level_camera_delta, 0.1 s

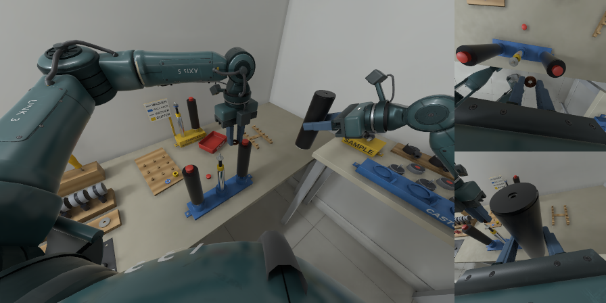R 252 243 381, -58 51 64, 74 0 67, 49. L 25 300 373, 0 100 0, 86 0 51, 24. Base. Head 15 43. Camera 601, 0 69 73, 100 0 0

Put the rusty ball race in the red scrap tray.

R501499500500500500490 L501500500500500500476 B519487447 E499500
